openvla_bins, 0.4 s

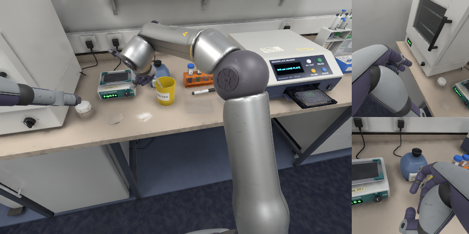R -158 -135 699, -41 53 74, 42 -62 67, 9, tips 17 29 113, 25 73 114, 6 37 98, -11 31 88. L -210 -17 235, 1 -5 100, 99 -10 -2, 106, tips 17 12 136, 28 -115 137, 6 -116 138, -18 -116 134. Camera 546, 0 -70 -72

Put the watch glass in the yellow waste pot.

72 166 114 119 143 85 22 128 128 128 128 128 128 128 128 128 128 128 128 128 128 128 128 128 128 255 128 128 128 128 128 128 128 128 128 128 128 128
